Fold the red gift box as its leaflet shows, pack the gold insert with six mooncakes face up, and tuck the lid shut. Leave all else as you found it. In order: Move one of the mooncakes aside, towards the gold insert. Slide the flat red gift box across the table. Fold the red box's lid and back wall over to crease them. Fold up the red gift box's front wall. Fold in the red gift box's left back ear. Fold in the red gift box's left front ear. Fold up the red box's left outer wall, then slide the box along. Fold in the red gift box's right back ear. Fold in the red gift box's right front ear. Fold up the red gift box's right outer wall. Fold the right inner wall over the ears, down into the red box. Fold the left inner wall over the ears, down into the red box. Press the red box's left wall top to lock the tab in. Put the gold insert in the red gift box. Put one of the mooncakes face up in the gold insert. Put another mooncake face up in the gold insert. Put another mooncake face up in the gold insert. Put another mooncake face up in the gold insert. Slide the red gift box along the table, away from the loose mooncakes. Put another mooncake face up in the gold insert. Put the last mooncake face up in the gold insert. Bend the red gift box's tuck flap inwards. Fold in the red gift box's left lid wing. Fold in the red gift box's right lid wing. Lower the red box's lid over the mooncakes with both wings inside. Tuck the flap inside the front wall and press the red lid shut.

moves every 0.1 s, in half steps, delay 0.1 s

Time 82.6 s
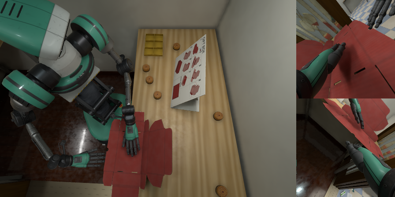C567 R399763259514599502599486510028t555604575i527640601m505653602r482645597l460623585e312709313 L466751287512598483500517598029t555396574i527357597m504347602r482355598l460378585e453716402

R544498486498496499500 L485542508499496497500
R544498488 L494550513
R530498492500498500500 L514544513
Rm499500500 L533534509i501502503m502504505r501503503
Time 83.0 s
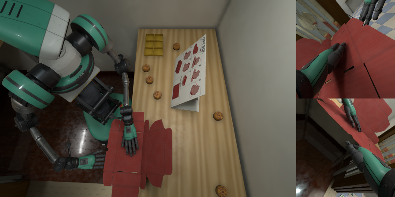C567 R408763257514599501598486512028t555604575i526640601m505652603r482645597l460623585e317711306 L464757287513597479498521598034t555396574i526352591m503342596r482353596l460378585e449718404

R506500496 L536526508t502501501m502504505r501504504
R504500497m499501499 L525524508t502501502i500505507m501505506r499503503
Li499506508m500508510r498502502
Lt498501503i498507509m500509511r498504504
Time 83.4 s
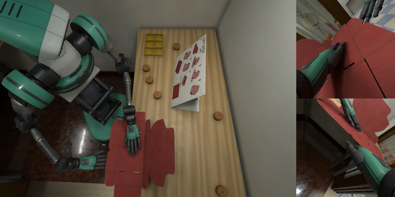C567 R409763256514599502598486512028t555604575i526641601m504653602r482645597l460623585e318712305 L467758287513596477499523597034t557396573i529351590m505341595r484353595l460378585e451717405

Lt498501503i497508510m499510512r497504504
Lt497501503i497509511m499511512
Lm499509511r498503504
R503502499 Li497509511m499509511r499502503
Lt497500502i497510511m499509511r499504504
Li497510512m499511513r499503504
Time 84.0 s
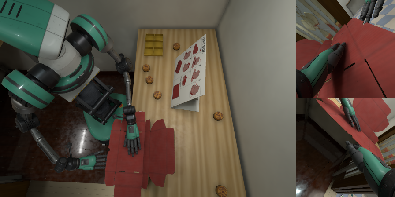C567 R409763256514599502598486512028t555604575i526641601m504653602r482645597l460623585e318712305 L467757287513596476500524597033t556396574i528353592m505343597r482355597l460378585e451717405

R504500497 Lt497500502i497511512
Li496512513r499503503
Ri500499500 Lm499511512
R500492500i500503496 Li496513513
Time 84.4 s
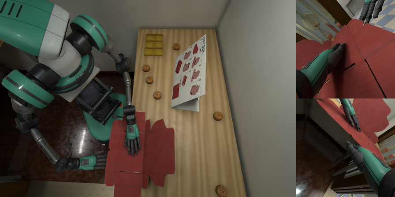C567 R409763256514599502598486512028t555604575i526641601m504653602r482645597l460623585e318712305 L467757287513596476500524597032t554396576i528354593m505344599r482356598l460378585e451717405

R491466500498500504500 Lt499499500i496514514m499511512
R487442498499498506500 Li496514514m499511512r500502502
R494428499498498508500 Lt501500499i496514514m499512511
R507428499500500509500m501502498 Lt502500499i497515515m500512511
